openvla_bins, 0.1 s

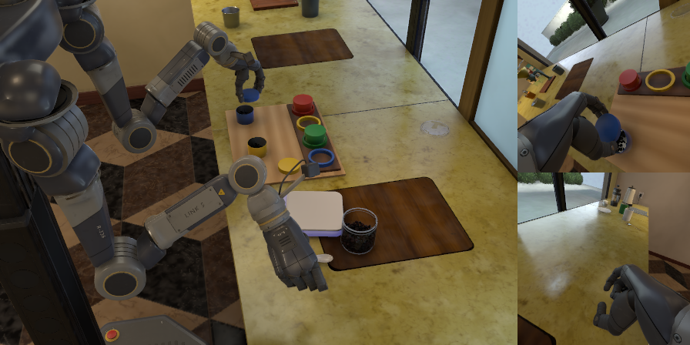R 113 194 999, 44 62 65, 24 61 -75, 12, tips 17 28 106, 18 66 108, 6 43 75, -10 40 66, -21 39 59. L -25 -227 1526, 5 77 63, -65 51 -57, 51, tips 15 -11 124, 23 -77 126, 6 -78 125, -10 -43 56, -22 -42 51. Base. Camera 887, -5 -77 -63

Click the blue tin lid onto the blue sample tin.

128 128 128 128 128 128 32 128 128 128 128 128 128 128 128 128 128 128 128 128 128 128 124 124 133 127 130 129 97 128 128 128 128 128 128 128 128 128 128 128 128 128 128 128 128 128 128
